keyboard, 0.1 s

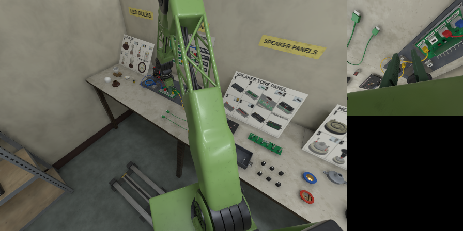R -30 672 852, 11 99 5, -37 -1 93, 29. Base. Camera 785, 0 74 68, 100 0 0

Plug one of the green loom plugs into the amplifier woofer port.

> r1 s6 k1 e3 j3
